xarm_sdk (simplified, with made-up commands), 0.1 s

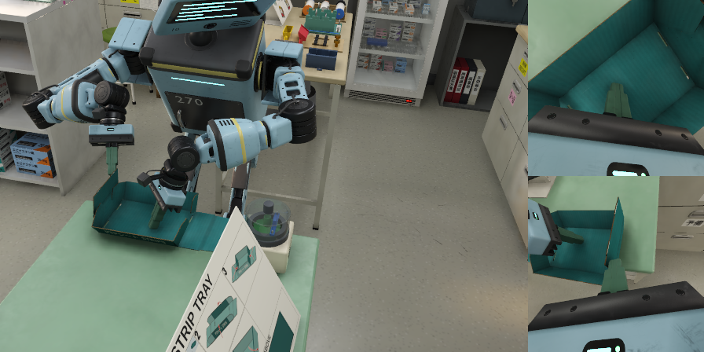R 544 -120 97, 66 24 -71, 33 -94 0, 0. L 629 26 17, 26 -32 -91, -77 -64 0, 0. Base. Camera 1519 444 824, -82 -13 -56, -20 98 6
right.set_servo_cartesian([543.7, -119.5, 96.6, -179.6, -44.5, 19.1])
right.set_gripper_position(0)
left.set_servo_cartesian([629.0, 26.0, 16.7, 179.9, -24.4, -50.5])
left.set_gripper_position(0)
base.move(0.0, 0.0, 0.0)

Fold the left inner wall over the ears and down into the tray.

right.set_servo_cartesian([544.0, -149.5, 87.6, -179.5, -44.5, 19.1])
left.set_servo_cartesian([628.1, 26.3, 9.9, 179.7, -23.8, -50.5])
